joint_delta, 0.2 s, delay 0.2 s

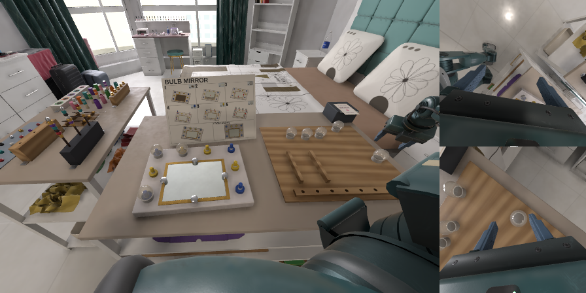R joints 100 98 -113 52 -90 54 20, 255 -845 910, 21 -37 -90, -90 -44 -3, 67. L joints 132 80 -108 128 111 -104 144, 311 322 1086, 1 0 -100, 100 7 1, 110. Torso joints 393. Base. Head -26 42. Camera 104 -37 1328, 67 -33 -67, -44 -90 0

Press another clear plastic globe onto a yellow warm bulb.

R478464426432603443457500 B500500500
